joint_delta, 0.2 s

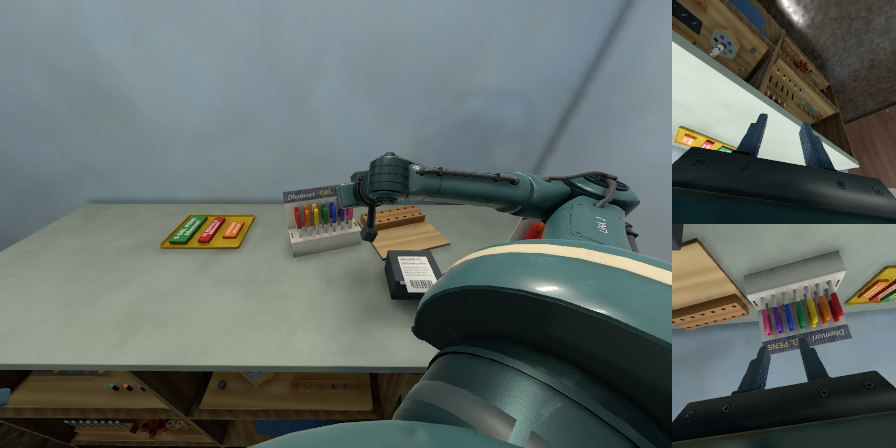R joints 38 87 -33 136 44 -78 73, 446 -396 214, 72 -31 -62, 39 92 0, 40. L joints 120 60 -125 122 -103 59 -125, 467 244 139, 42 -7 -90, 17 99 0, 46. Torso joints 370. Base. Head -40 36. Camera 97 -56 494, 62 -52 -58, -64 -77 0

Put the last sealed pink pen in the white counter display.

done
